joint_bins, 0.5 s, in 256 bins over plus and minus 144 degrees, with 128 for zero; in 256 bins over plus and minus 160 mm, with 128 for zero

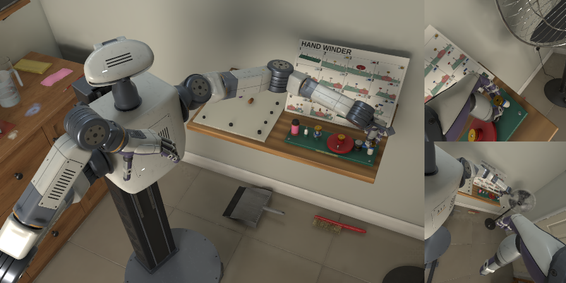R joints -67 130 126 118 -49 89 -172, 298 -118 458, -1 0 -100, 18 98 0, 96, tips 15 -12 123, 21 106 124, 4 106 125, -13 107 122, -28 104 102. L joints 46 72 -47 76 40 -87 90, 504 668 68, 0 1 -100, -4 -100 -1, 20, tips 15 -27 124, 24 -62 125, 6 -61 125, -10 -40 65, -22 -39 59. Torso joints 694. Base. Camera 935 -440 1186, -55 46 -70, 70 71 -9

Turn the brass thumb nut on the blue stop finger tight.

128 128 128 128 128 128 128 255 128 128 128 128 128 128 128 128 128 128 128 128 128 128 128 120 139 128 129 152 161 81 9 128 123 127 127 131 127 127 131 127 128 129 125 129 128 125 128 128 128 128
